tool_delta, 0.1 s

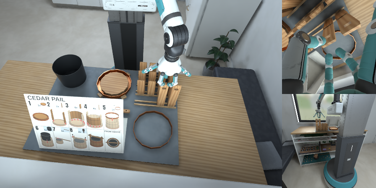R 129 628 501, 0 100 0, -7 0 -100, 30, tips 0 -24 145, 110 -36 132, 14 18 145, -14 18 145, -110 -36 132. Base. Camera 1704, 1 83 56, 100 -2 0

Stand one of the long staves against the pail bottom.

R500501503499500502502t500499500i503499497m501502501r499502501l497499497
